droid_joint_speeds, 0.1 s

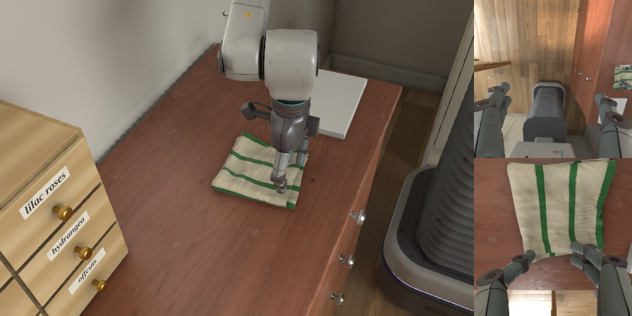R joints -42 107 47 97 -81 80 15, 539 -425 44, -3 0 -100, -100 -8 3, 54, tips 0 -36 146, 12 34 147, -12 34 147. L joints 154 6 -108 78 140 -92 154, 564 -35 358, 0 0 -100, 0 -100 0, 126, tips 0 75 145, 12 -74 147, -12 -74 147. Torso joints 152. Camera 1054 -234 634, -61 -35 -71, -45 89 -4

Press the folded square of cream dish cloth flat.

[-0.04, 0.01, -0.03, -0.01, -0.01, -0.06, 0.00, 0.57, 0.000, 0.000, 0.000, 0.000, 0.000, 0.000, 0.000, 0.000, 0.000, 0.00, 0.00, 0.00, 0.00, 0.00, 0.00, 0.00, 0.00, 0.000, 0.000, 0.000, 0.000, 0.000, 0.000, 0.000, 0.000, 0.000, 0.000]
